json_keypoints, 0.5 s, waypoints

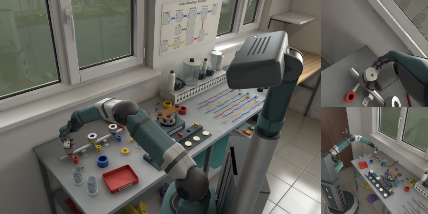R 696 -367 108, 0 0 -100, 85 -52 0, 42, tips 15 17 124, 21 74 126, 4 74 125. Base. Camera 115 641 1025, 9 -85 -53, -99 -14 5
{"arm": {"points": [696.7, -367.3, 227.5, 669.8, -350.9, 107.6, 723.1, -383.2, 107.4], "thumb": [15.3, 16.5, 124.3], "index": [21.3, 73.5, 125.5], "middle": [4.1, 74.2, 125.4]}, "base": [0.0, 0.0, 0.000]}

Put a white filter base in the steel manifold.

{"arm": {"points": [696.9, -367.2, 219.7, 676.2, -354.8, 99.8, 717.1, -379.7, 99.7], "thumb": [15.8, 26.5, 123.3], "index": [20.8, 66.5, 124.5], "middle": [4.6, 70.2, 124.4]}}
